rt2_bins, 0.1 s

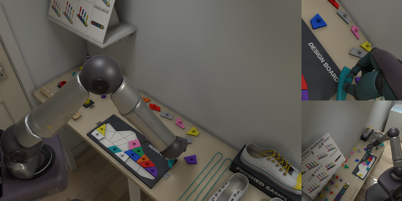R 551 -77 70, 0 0 -100, 70 72 0, 1, tips 15 35 124, 16 57 126, 7 44 64, -10 42 57, -22 42 52. Camera 208 -582 955, 31 65 -69, 90 -43 1

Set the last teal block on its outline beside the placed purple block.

0 117 128 128 129 128 154 255 128 128 128 128 128 128 128 128 128 128 128 128 128 128 128
